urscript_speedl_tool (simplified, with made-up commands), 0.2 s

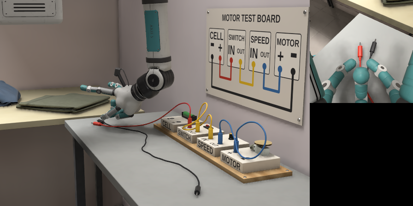R -163 337 1514, -70 54 46, 69 69 24, 93, tips 0 -124 124, 111 -36 129, 10 15 147, 12 -17 93, -17 -6 147. Base. Camera 383, 0 20 98, 100 1 0

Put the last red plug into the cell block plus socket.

speedl(in_tool([0.002, -0.007, 0.031, 0.00, 0.00, 0.00]), a=5)
rq_move(106)
set_thumb([0.000, 0.000, 0.000])
set_index([0.000, 0.000, 0.000])
set_middle([0.000, 0.000, 0.000])
set_ring([0.000, 0.000, 0.000])
set_little([0.000, 0.000, 0.000])
set_base([0.000, 0.000, 0.00])
